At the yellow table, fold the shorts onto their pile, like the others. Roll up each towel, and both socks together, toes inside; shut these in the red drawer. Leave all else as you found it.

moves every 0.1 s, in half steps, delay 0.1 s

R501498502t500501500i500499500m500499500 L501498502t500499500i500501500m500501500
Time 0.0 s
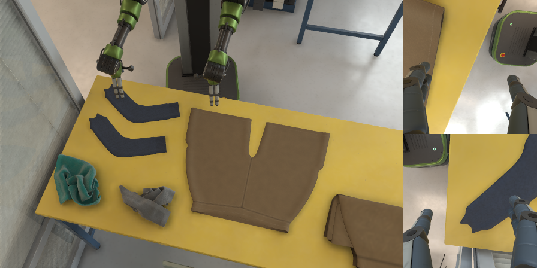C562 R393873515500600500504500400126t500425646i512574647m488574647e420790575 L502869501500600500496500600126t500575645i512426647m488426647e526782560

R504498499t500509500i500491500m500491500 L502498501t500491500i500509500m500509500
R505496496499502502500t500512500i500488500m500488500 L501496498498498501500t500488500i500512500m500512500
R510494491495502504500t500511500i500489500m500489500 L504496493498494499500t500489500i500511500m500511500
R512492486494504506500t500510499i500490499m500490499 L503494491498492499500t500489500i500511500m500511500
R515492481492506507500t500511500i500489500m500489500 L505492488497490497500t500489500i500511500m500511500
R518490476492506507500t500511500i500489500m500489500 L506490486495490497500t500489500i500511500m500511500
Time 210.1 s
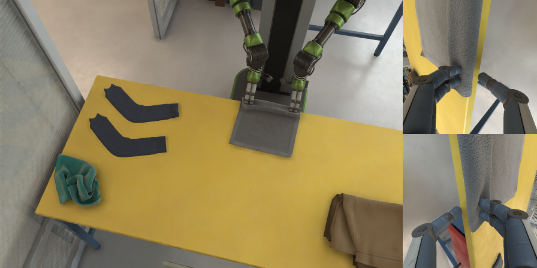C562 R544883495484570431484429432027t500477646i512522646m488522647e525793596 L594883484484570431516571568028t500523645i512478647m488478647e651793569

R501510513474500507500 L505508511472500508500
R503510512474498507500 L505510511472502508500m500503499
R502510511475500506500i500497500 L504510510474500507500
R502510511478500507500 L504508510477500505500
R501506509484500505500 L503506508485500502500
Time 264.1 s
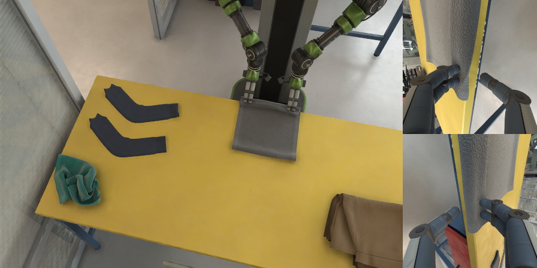C562 R543884496483562424486422439033t500474645i512525647m488525647e511782583 L591884485483562423515579560034t500526645i512475647m488475646e658783548

R503506508477500505500 L501506509478502507500
R504504507483498503500i500499499 L500506507484502505500i500503499m500502500
L500502504490500504500
R501500502496500500500
R500500500
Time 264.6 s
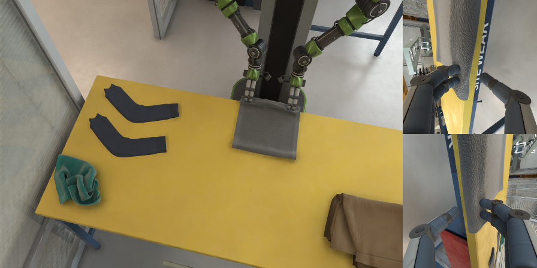C562 R543885498481551416488414451033t500474645i512525646m488524647e506782579 L592885486480550416512587549033t500526645i512476647m488476647e660783544

hold
Ri500499500
hold
Lm500501500
Rm500499500 Li500502499
R499500498 Li500501499
hold
Li500501500
hold
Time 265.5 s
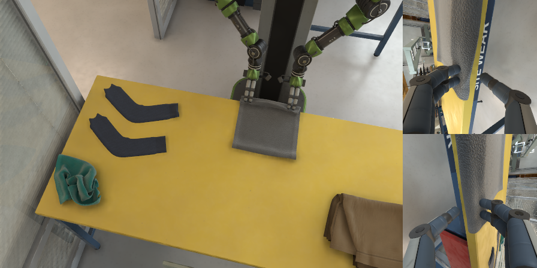C562 R543885497481550416488414451033t500474645i512524646m488524647e507782579 L592885486480550416512587548033t500526645i512476646m488476647e660783543

hold
Rt500505500i500495500m500494500 L499500498t500496500i500505500m500505500
R499498498m500495500 L499498498
R499496498t500505500m500494500 L498494497t500496500m500505500
R499494498t500505500i500495500m500494499 L500494496t500496500i500505500m500506499
R499494498t500505500i500495500m500494499 L500494496t500496500i500505500m500506499
R499494498t500505500i500495500m500494499 L498494497t500496501i500505500m500506500
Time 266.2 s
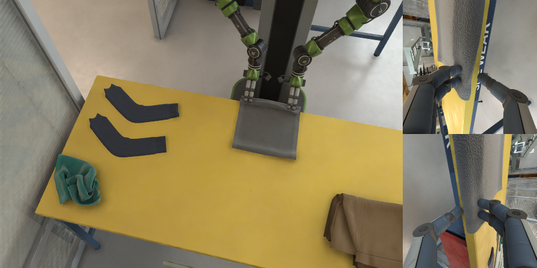C562 R543884497481550416488414451022t500481645i512520647m488520647e506782580 L592884486480550416512587548023t500520645i512480647m488480647e660782544

R499494498t500505500i500494500m500494500 L499494498t500496500i500505500m500505500
R499494498t500505500i500494500m500494500 L499494498t500496500i500505500m500505500
R499494498499500503500t500505500i500494500m500494500 L500494496t500495500i500505500m500506500
R499494498t500505500i500493499m500493499 L500494496t500495500i500506499m500506499
R501494497t500505500i500493499m500493499 L500494496t500495500i500506499m500507499
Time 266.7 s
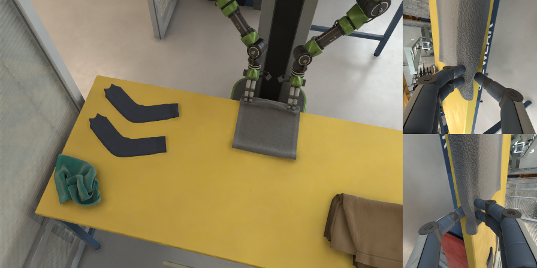C562 R543883497481550416488414451010t500487646i512515648m488515647e506782580 L591883485480550416512587549014t500515645i512484647m488485647e661782544

R501494497t500506500i500492499m500493499 L499494498500498500500t500495500i500506500m500507499
R499496498t500506500m500493499 L499496498t500494500i500506500m500507499
Rt500502499i500492499m500492499 Lt500494499i500507499m500507499
Rt500506498i500493498m500494498 Lt500498499i500508499m500508499
Rt500513494i500488495m500489495 Lt500495498i500506498m500506498
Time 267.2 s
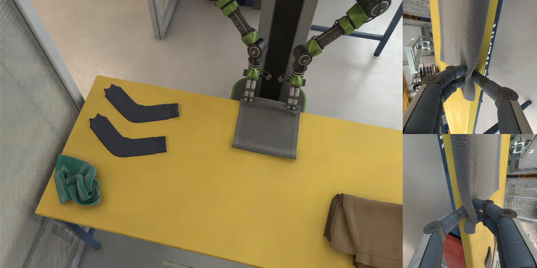C562 R543882496480550416489413451005t500489647i512511649m488511649e506782581 L591882485481550415511587549006t500511647i512488648m488488648e661782545

Rt500519491i500485493m500485493 L500500500t500488495i500511495m500511495
Rt500520490i500483492m500483492 Lt500481492i500515493m500514493
Lt500480490i500516492m500516492
Li500516493
Lt500482491
hold
R500500500503500498500 L503500501504500500500
R500496500508502497500 L502496499509500499500
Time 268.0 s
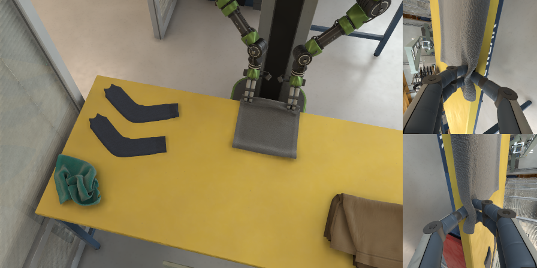C562 R543882496481550416489413451002t500491646i512511648m488511648e506782581 L591882485481550415511587548004t500509646i512489648m488489648e661782545

R499492498517502497500t500517491i500485493m500485493 L502492499517500497500
R500486496526502493500t500517492m500485494 L501486497526500493500
R499482494532500491500m500485493 L500482496532500491500
R500480493536500489500t500518491i500484493m500484493 L499480494537500491500m500516493
R499480491539500490500t500519491 L497482492539500490500
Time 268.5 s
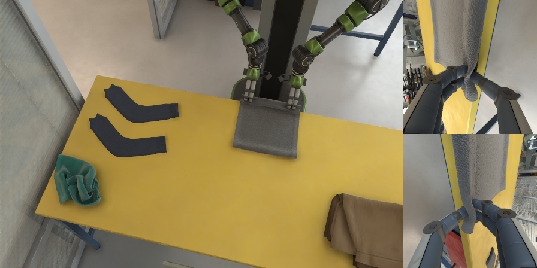C562 R542880496482563425486422439002t500491646i512510648m488511648e509782584 L591880484483563424514578561003t500509646i512489648m488489647e661782549

R500480488539500490500 L496482490539500490500
R498482485539500490500 L494482487539502490500
R497482483539500490500 L495482484540500492500
R496484482539500490500m500484493 L494482480540500492500
R496486482539500490500 L494486480539500490500
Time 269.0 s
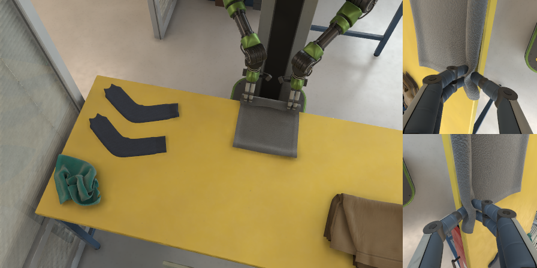C562 R542877493487583445481444420002t500491646i512510648m488511648e517783583 L591877482487583445519556580003t500509646i512489647m488489647e653783552

R494490480539500490500 L494490480539500490500
R495494477539500490500 L494494480539500490500
R492496476539500490500 L495496477539500490500
R494498475540500492500 L494498475540500489500
R494498475540500492500 L494498475539500490500
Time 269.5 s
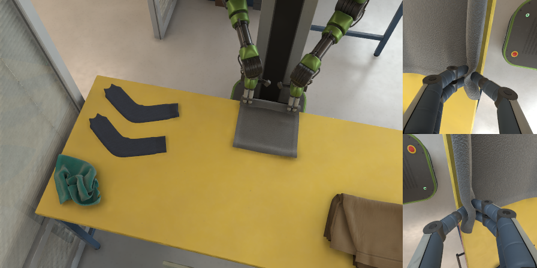C562 R541875489493595470478469407002t500491646i512510648m488510648e524786570 L590875478493595470522531593003t500509646i512490647m488490647e641786544

R493498478537500491500 L495498477537500491500
R494500480534500490500 L496500479534500490500
R496504482532500491500 L496504482532500491500
R495506484531500493500 L497508483530500491500
R495510484529500494500 L497510483528500492500
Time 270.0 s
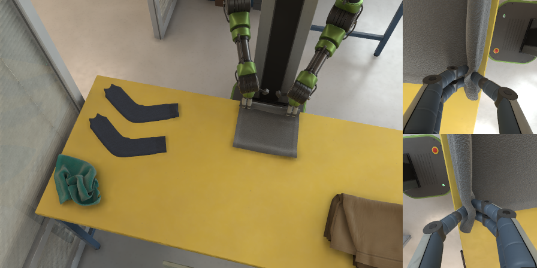C562 R540876485499600495477495403002t500491646i512510648m488510647e527786552 L589876474499600496523504597003t500509646i512490647m488490647e629786528

R496510486523500495500 L496510486524500492500
R498510489518500496500 L496508490518500496500
R499506494 L500506496
R499504498506500499500 L502504499
L501502502502500499500
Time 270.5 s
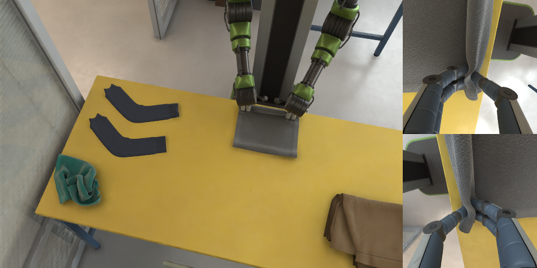C562 R540878483503599510477510403002t500491647i512509647m488510647e528784537 L588878472502599510523490597003t500509646i512490647m488490647e622784515

hold
hold
hold
hold
hold
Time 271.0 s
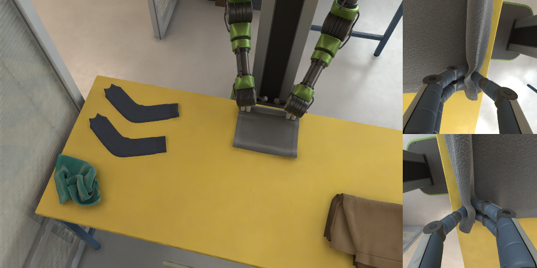C562 R540878483503599511477511403002t500491647i512509647m488510647e528783536 L588878472502599511523489597003t500509646i512490647m488490647e622783514

hold
Rt500517491i500487494m500487494 L502502503t500484492i500513494m500513494
Rt500505495i500497497m500497497 Lt500496496i500503497m500503497
Rt500490498i500510499m500509499 Lt500510499i500491499m500491499
Rt500484500i500515500m500514500 Lt500516500i500486500m500486500
Rt500484500i500516500m500515500 Lt500516501i500486500m500485500
R501498502i500509500m500509500 Lt500513501i500491501m500491501
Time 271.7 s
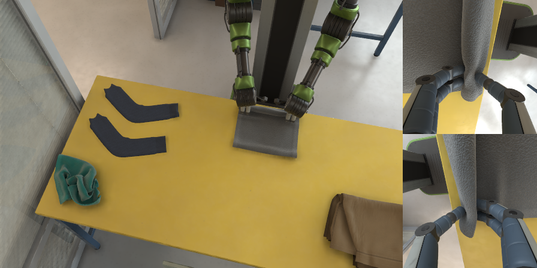C562 R540878483503599511477511403027t500477645i512522647m488521646e528783536 L588878472503599511523489597028t500523645i512478647m488478646e622783514

Rt500497500i500503500m500503500 Lt500504500i500497500m500497500
Lt500499500
hold
L500498500
R500498500
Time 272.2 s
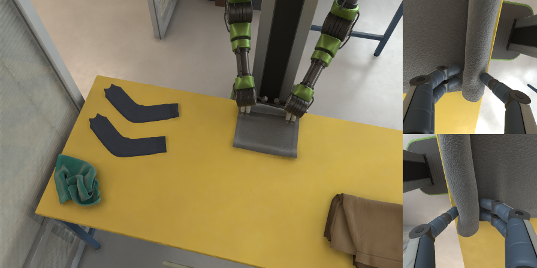C562 R540878483503599511477511403034t500474645i512525647m488525646e528783536 L588878472503599511523489597034t500526645i512475647m488475646e622783514

hold
R499496498 L500498500
L499498498
R499496498498500501500 L501498497
R501498497 L500498496498498501500
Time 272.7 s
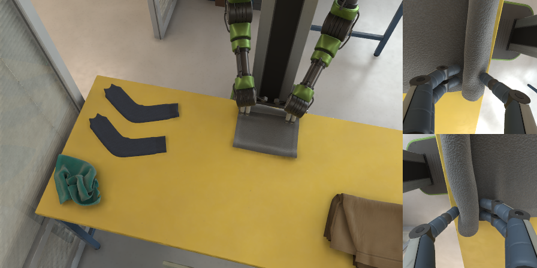C562 R540878482503599511477511403033t500474645i512525647m488524646e528783536 L588878471503599511523489597033t500526645i512475647m488475646e621783514

R500498496
R500498496 L498498497
R499498494 L500498496
R497498492498500501500 L497498492
R497498488497500502500 L497500488497500499500
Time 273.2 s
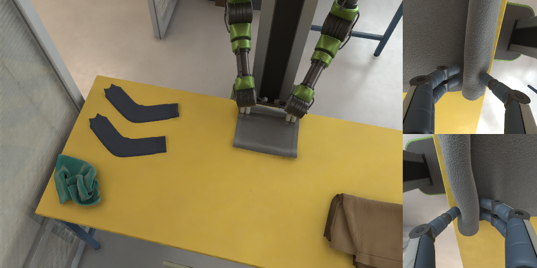C562 R539878481502599510477510403033t500474645i512525647m488524646e528783535 L588878470502599510522490597033t500526645i512475647m488475646e621783513

R497498483494500501500 L496500482494500501500
R494498480494500501500 L494498480492500503500
R493498478492500503500 L495498477492500503500
R494498480490500504500 L494498480491500501500
R497500483489500502500 L497500483489500502500
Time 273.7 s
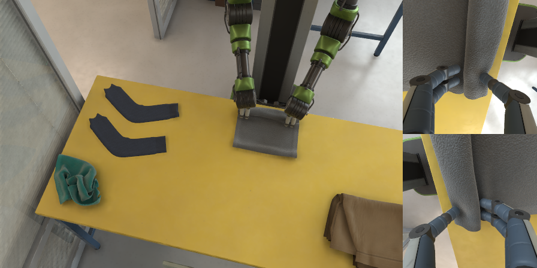C562 R538877477501600506477506403033t500474645i512525647m488524646e528783533 L587878466501600506522494597033t500526645i512475647m488475646e621783512

R498496489489500502500 L497496492489500502500
R499490498489500502500 L499490498489500502500
R500484504489500502500 L501482502489500502500
R501476506488500503500 L500476504488500503500
R501474506490500504500 L503474508488500503500
